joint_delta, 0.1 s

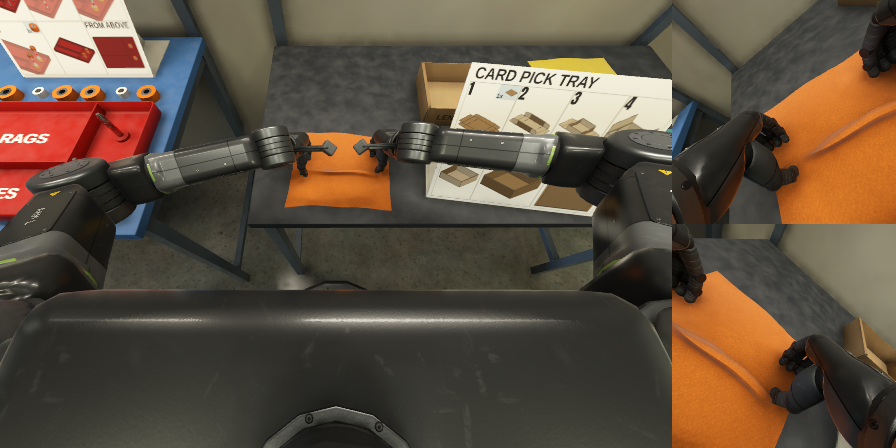R joints 69 40 -96 106 31 -59 79, 484 -113 15, 1 7 -100, 99 11 2, 37, tips 16 22 124, 22 76 125, 4 73 125, -13 73 121, -27 75 109. L joints 58 35 -82 106 25 -71 77, 475 85 15, 1 -7 -100, -100 3 -1, 39, tips 15 -19 124, 21 -73 125, 4 -74 125, -13 -73 122, -28 -76 109. Torso joints 326. Base. Head 0 66. Camera 59 0 573, 39 0 -92, 0 -100 0

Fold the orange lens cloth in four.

R497500498497499502500515t499486501i500498500m499505501r500500500l500500500 L497500498498498502501495t500492499i500503500m500501500r500504500l500505500 B500500500
